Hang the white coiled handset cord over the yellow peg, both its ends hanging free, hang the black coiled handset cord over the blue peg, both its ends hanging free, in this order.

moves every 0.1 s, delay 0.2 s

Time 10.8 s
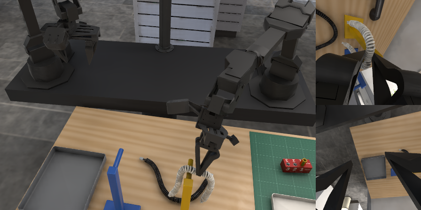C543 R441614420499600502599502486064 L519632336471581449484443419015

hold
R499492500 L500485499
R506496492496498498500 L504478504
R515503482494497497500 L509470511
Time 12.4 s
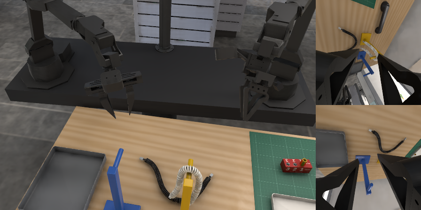C543 R473636386518593467597489520038 L548615362471581449482443420038

R546530458482487492500 L538490517
R541534461483488493500 L530491514
R534535468486490493500 L519492510
R527533475489492494500
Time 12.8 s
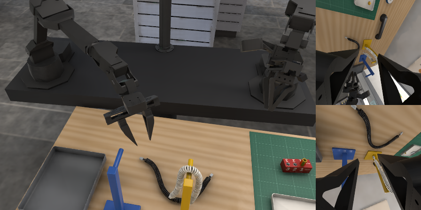C543 R489650370531583453591488539038 L565614369470580449483443420038

R518526483492495495500
R512518488494498496500
R507508491
R504501493
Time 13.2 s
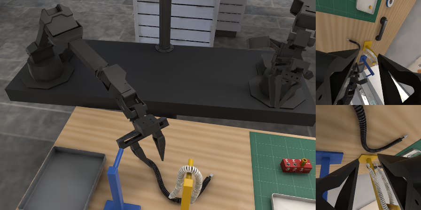C543 R496665364538576448587489548038 L569614371470581449483443420038

R503495495
hold
hold
R505501488
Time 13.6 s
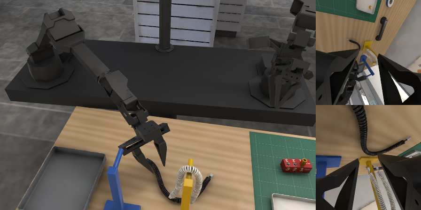C543 R497668362539575447587489549038 L569614371470581449483443420038

R508511480498501498500
R510519472
R510520469497502498500
R511516472
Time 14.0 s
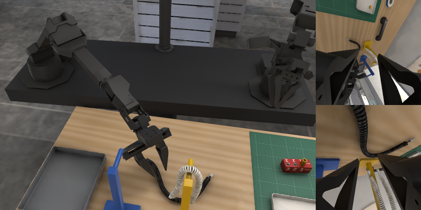C543 R498671361539575447587489549038 L569614371470581449483443420038

R511509478
R509500486
R506493491498500498500
R502482497 L499493499
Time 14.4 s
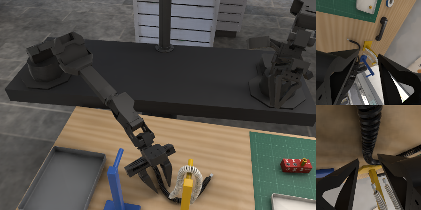C543 R501682353538575446588490547038 L569614371470581449483443420038

R502482498498500498500
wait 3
R502482498498500498462
hold
hold
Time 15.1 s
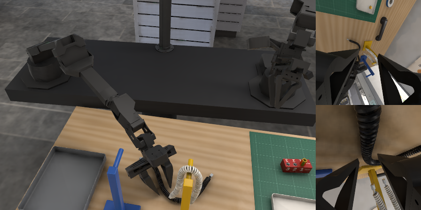C543 R501682353538575446587490548038 L569614371470581449484443420038

hold
R507478503
R508470509
R509459515497498498500
R512445520495495499500
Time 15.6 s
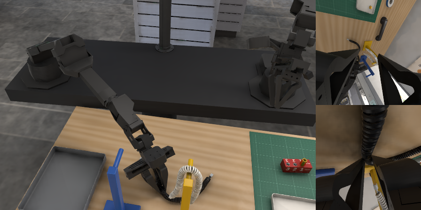C543 R500682352538575445588490547014 L569614371470581449484443420038

R514430522491490500500
R512418522488486501500
R509413520487483502500
R507413516486482503500
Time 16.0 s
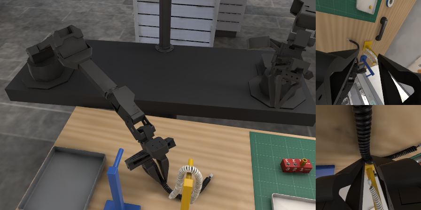C543 R501677358538576447586493551014 L569614371470581449484443420038

R505415512486482503500
R503418508487482503500
R500421506487482503500
R494422504487482503500
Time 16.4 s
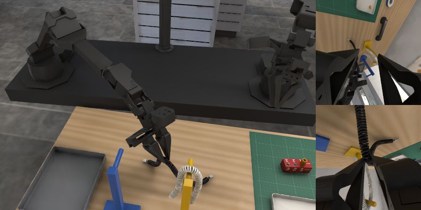C543 R503658364543573446573506568014 L569614371470581449483443420038

R486420501486483502500
R475422501486483502500
R464431503487483502500
R456444504488484502500
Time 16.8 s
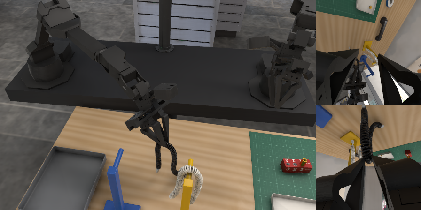C543 R503642367549571449555521581014 L569614371470581449483443420038

R452454503489487502500
R453462499491489501500
R459466495492491500500
R467471490493493499500
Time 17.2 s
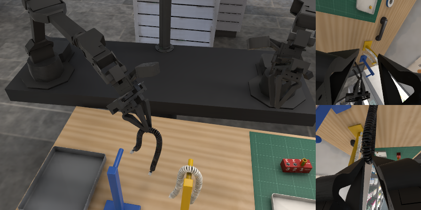C543 R491630368554569452535534587014 L569614371470581449484443420038

R476473486495496498500
R485475486
R492475488
hold
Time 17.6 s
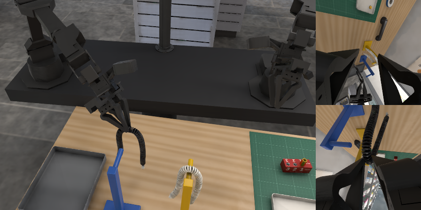C543 R479627365556568453525540588014 L569614371470581449483443420038

hold
R501486497
hold
hold
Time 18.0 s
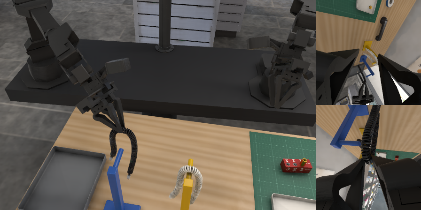C543 R476624363557567453525540588014 L569614371470581449483443420038

hold
hold
hold
hold
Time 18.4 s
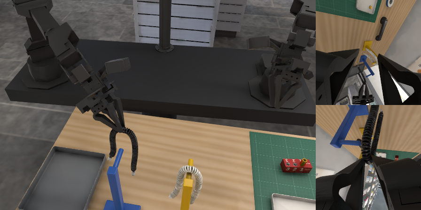C543 R477624363557567453525540588014 L569614371470581449483443420038

hold
hold
hold
hold
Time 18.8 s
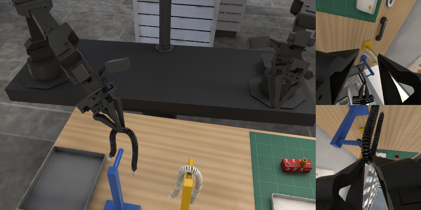C543 R477624363557567453525540588014 L569614371470581449483443420038

R499486490
R498485483
R494485473
R490487466
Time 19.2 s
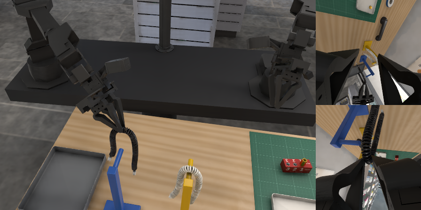C543 R477624363557567453525540588014 L569614371470581449483443420038

R487492464498502498500
R485497466
R485501475
R486503484
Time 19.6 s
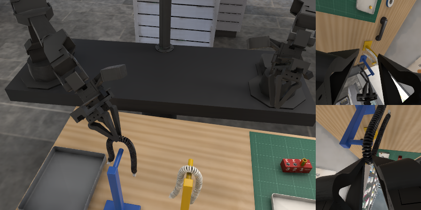C543 R474624354557567453525540588014 L569614371470581449483443420038

R489502492
R492501496
R495499499
hold
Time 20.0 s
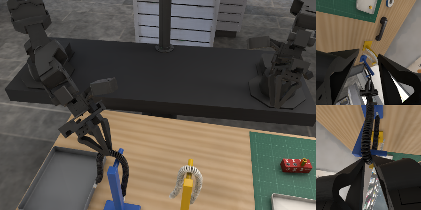C543 R469627348557567452526541588014 L569614371470581449483443420038

hold
hold
hold
hold
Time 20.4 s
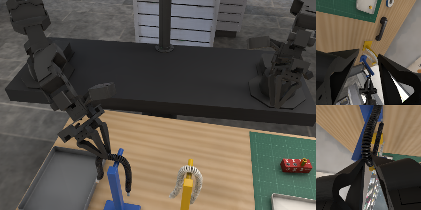C543 R469630348557567453526540588014 L569614371470581449483443420038

hold
hold
hold
hold
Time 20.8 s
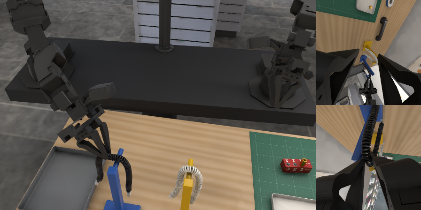C543 R469630348557567453526540588014 L569614371470581449483443420038

hold
hold
hold
hold
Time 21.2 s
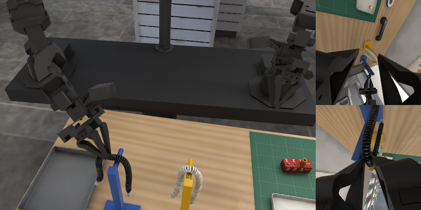C543 R469630348557567453526540588014 L569614371470581449483443420038

hold
hold
hold
R500484499
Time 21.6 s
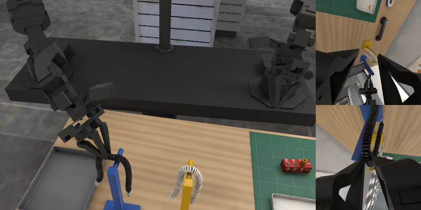C543 R469630348557567453526540588014 L569614371470581449483443420038

hold
hold
R501484499497500498500
R501484499497500498524
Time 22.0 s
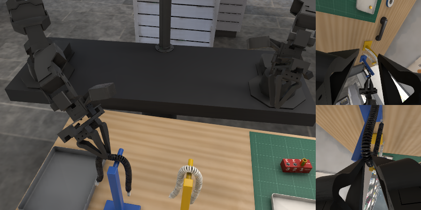C543 R469630348557567453526539588014 L569614371470581449483443420038

hold
hold
hold
R500484499
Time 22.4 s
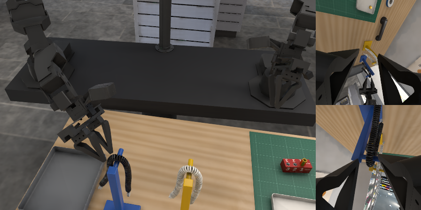C543 R469630348557567453526539588038 L569614371470581449483443420038

R494480503
R486474509
R479463519
R475448528
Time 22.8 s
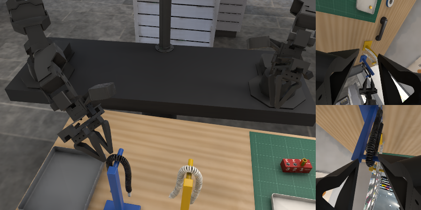C543 R469630348557567453526539588038 L569614371470581449483443420038

R481447538
R492455545
R501465547
R507472545
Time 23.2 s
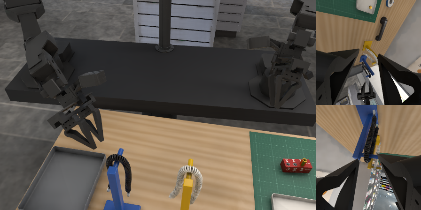C543 R462625356557568453526539588038 L569614371470581449483443420038

R508475539
R506477531
R503479521
hold
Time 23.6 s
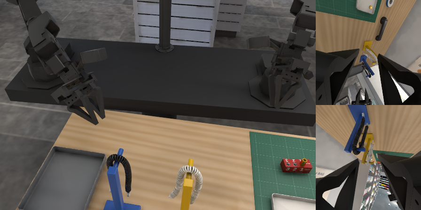C543 R463620368557568453526539588038 L569614371470581449483443420038

hold
R499482503
hold
hold
